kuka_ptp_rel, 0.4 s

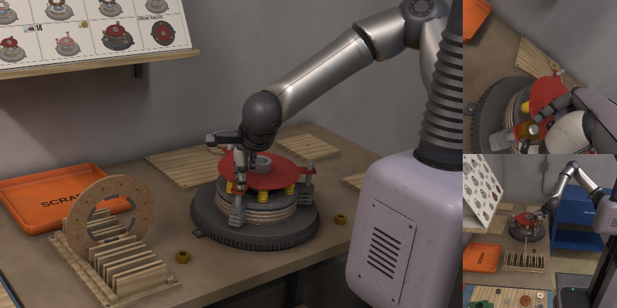R joints 132 20 45 114 -99 -66 120, 483 -56 137, 1 0 -100, 86 -51 1, 15, tips 13 20 105, 13 57 106, 6 37 63, -8 34 56. Torso joints 780. Base. Camera -341 631 676, 71 -57 -41, -60 -80 8

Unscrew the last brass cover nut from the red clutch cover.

GRIP(0.0)
SET_thumb({thumb_x 4.1, thumb_y 36.2, thumb_z -17.8})
SET_index({index_x 7.3, index_y -35.3, index_z -21.7})
SET_middle({middle_x 0.0, middle_y 0.0, middle_z -3.1})
SET_ring({ring_x 0.0, ring_y -0.1, ring_z -2.2})
